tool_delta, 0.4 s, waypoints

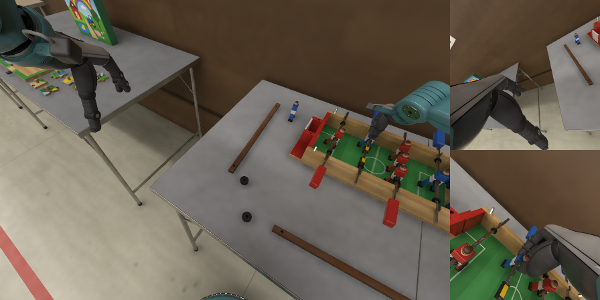R 476 466 453, -1 100 1, 55 -1 84, 13, tips 15 32 124, 21 60 125, 5 60 125. L -214 238 306, 0 100 -3, -8 -3 -100, 96, tips 15 12 123, 21 -106 124, 4 -106 125. Base. Camera 556, 0 77 63, 100 0 0

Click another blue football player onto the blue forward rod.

R500500503499501499487t502522492i500485494m499492497 L500500500 B500500500
